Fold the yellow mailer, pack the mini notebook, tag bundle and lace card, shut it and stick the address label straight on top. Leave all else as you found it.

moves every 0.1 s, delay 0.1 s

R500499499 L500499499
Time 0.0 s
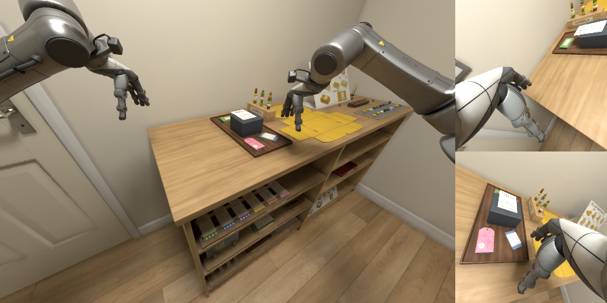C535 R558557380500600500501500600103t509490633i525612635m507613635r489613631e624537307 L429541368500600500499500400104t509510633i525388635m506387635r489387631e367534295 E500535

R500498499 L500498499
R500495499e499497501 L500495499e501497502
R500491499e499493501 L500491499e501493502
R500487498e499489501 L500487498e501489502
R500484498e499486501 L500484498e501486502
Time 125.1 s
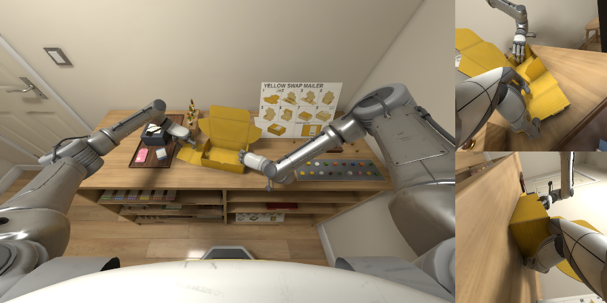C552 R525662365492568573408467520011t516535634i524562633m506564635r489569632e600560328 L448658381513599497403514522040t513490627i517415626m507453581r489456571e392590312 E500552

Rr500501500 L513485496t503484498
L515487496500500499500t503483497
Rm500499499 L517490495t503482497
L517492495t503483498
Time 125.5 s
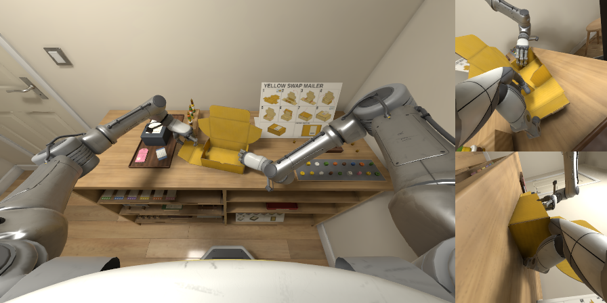C552 R525662366492568573408467520011t516535634i524562633m506563636r489570632e600560328 L452651380513599498403513522037t513487626i517415626m507453581r489456571e390587312 E500552

L515494495499500498500t502487499
L506496497498500493500t501491499
L494496500497500488500e502504500
L483494503496500485500t500503501e502503500
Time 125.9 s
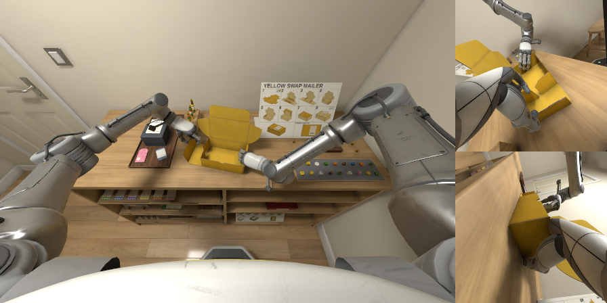C552 R525662366492568573408467520012t516535634i524562633m506564636r489570632e599560328 L455648379516599497404516522026t515475624i517414626m507453581r489456571e389587312 E500552

Ri499500501 L477494505496500486500t499508501e505502502
L476497505497500488500t499509501
L478500505498500490500
L487501503
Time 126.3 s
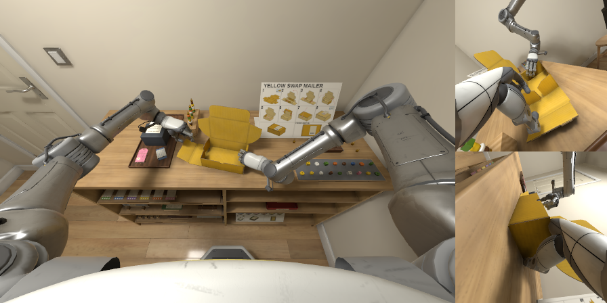C552 R525662366492568573408468521012t516535634i524562634m506564636r489570632e599559328 L448646381535593492409536521031t514481625i517414626m507453581r489456571e390588312 E500552

Rm501498500
L500500499500500500500
Ri501499499
Rm500499499
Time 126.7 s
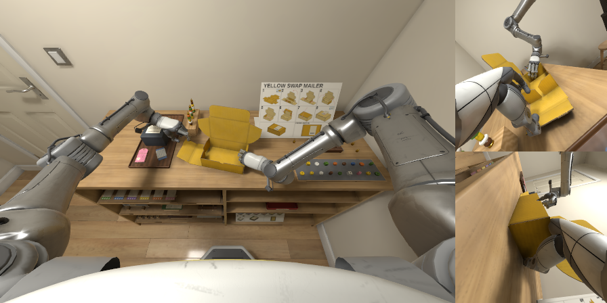C552 R525662366492568573408467521011t516535634i523562634m507564636r489570632e599560328 L445646382540591492411541520034t514484625i517414626m507453581r489456571e391589312 E500552

hold
Rm499499499 Lt499502503i500497503m500500504r500501501
Lt498510507i502488508m499496522r500502514
Ri500501500 Lt496519508i504479508m498472545r498489542
Lt496522505i507480505m499446547r497458556
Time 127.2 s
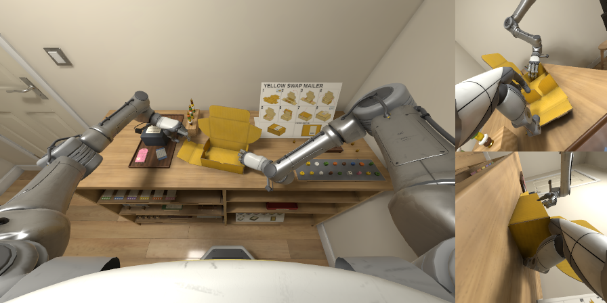C552 R525662366492568573408467521011t516535634i524561634m507564636r489570632e599560328 L444646382540591491411541520046t512490631i518405633m506452596r489459581e391589312 E500552

Li506491501m501448528r498433541
Ri499500500 Lm502467508r500443516
Lt500502499i502498500m501484500r503475502
Li501499500m500490500r502490499
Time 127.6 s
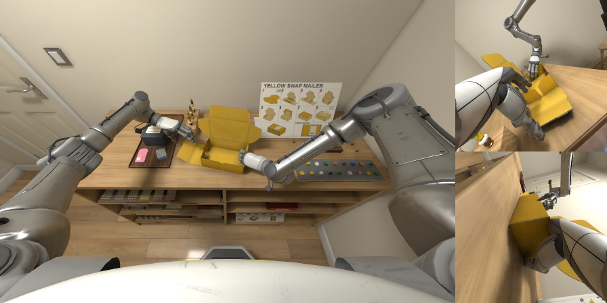C552 R525662366492568573408467521012t516535634i524562634m507564636r489570632e599559328 L444646382540591491411541520100t509509633i524391635m506395635r487392632e391589312 E500552

Lt500501500i500498500m500494500
Li500499500
Lt501495501i500498499m500502500r500501499
Ri501500501 L499500500t501491501i500503500m500506500r500505500
